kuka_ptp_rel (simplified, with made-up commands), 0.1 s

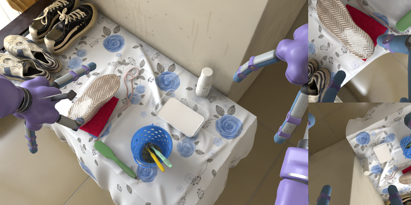R joints 31 15 70 58 -127 -47, 647 -397 354, 0 0 -100, 6 100 0, 195, tips 0 -110 179, 109 0 179, 0 109 179, -109 0 179. L joints 2 -7 74 23 -63 79, 558 143 124, 37 -20 -91, -42 -91 3, 92, tips 0 56 179, 146 0 157, 0 -56 179, -146 0 157. Camera 263 -214 953, 42 13 -90, 28 -96 -1

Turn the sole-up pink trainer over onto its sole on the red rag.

L: PTP_REL {A1 0.12, A2 -0.02, A3 -0.28, A4 -0.08, A5 0.19, A6 -0.05}
L: GRIP(90.1)
L: SET_thumb({thumb_x 0.0, thumb_y -1.2, thumb_z 0.5})
L: SET_middle({middle_x 0.0, middle_y 1.3, middle_z -0.1})
